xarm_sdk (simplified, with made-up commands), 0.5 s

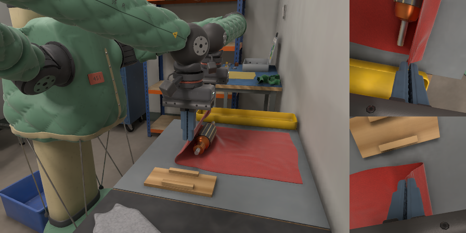R 617 -266 82, 0 0 -100, -99 -10 0, 2. L 589 -8 82, 0 0 -100, -99 -10 1, 2. Base. Camera 824 -785 332, -40 85 -34, 91 42 -2
right.set_servo_cartesian([617.1, -265.8, 82.2, 179.7, 0.0, -84.2])
right.set_gripper_position(15)
left.set_servo_cartesian([589.4, -7.6, 82.0, 179.7, -0.3, -84.2])
left.set_gripper_position(17)
base.move(0.0, 0.0, 0.0)

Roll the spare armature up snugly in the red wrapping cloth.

right.set_servo_cartesian([677.2, -260.2, 42.7, 180.0, -0.1, -84.2])
right.set_gripper_position(31)
left.set_servo_cartesian([650.6, -1.3, 42.4, 180.0, -0.2, -84.1])
left.set_gripper_position(32)
base.move(0.0, 0.1, 0.0)
